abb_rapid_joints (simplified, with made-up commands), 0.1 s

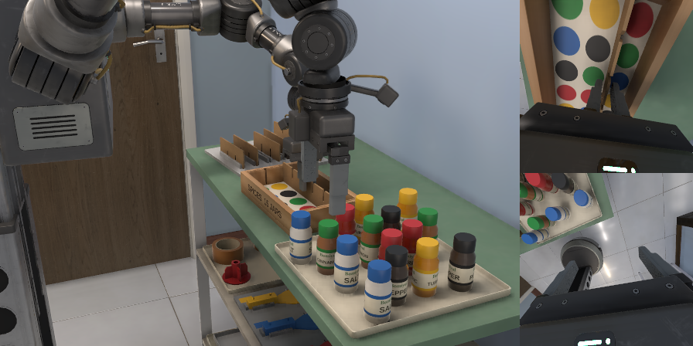R joints -30 132 21 122 -57 22 147, 420 -427 1052, 0 0 -100, 0 -100 0, 110. L joints 90 7 -116 77 -65 6 82, 566 97 833, 0 0 -100, 98 19 0, 16. Torso joints 739. Base. Camera 167 -1150 1375, 21 91 -36, 97 -23 -2
T_ROB_R: MoveAbsJ [-29.8,132.1,21.1,121.7,-57.2,21.9,147.0], v10, fine, tool0;
T_ROB_R: g_MoveTo 110.0;
T_ROB_L: MoveAbsJ [90.5,7.0,-116.1,76.8,-64.6,5.9,81.8], v10, fine, tool0;
T_ROB_L: g_MoveTo 16.3;
Set_torso [738.9];
Set_base [0.0,0.0,0.0];

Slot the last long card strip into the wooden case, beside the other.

T_ROB_L: MoveAbsJ [91.2,7.2,-115.6,77.4,-65.2,6.3,82.1], v30, fine, tool0;
